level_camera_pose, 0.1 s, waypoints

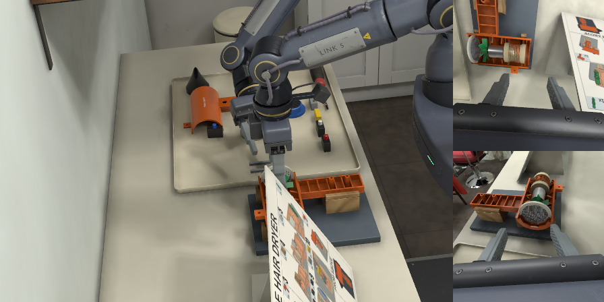R 14 944 1336, 26 49 -83, -95 0 -30, 68. L 20 843 1119, 0 100 0, 7 0 -100, 60. Base. Camera 1810, -5 58 81, 100 9 0
R503736584526549417405500470068 L505711530500600500507500400060 B500500500

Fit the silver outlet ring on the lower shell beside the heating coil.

R502739593531565431409500459068 B500501500
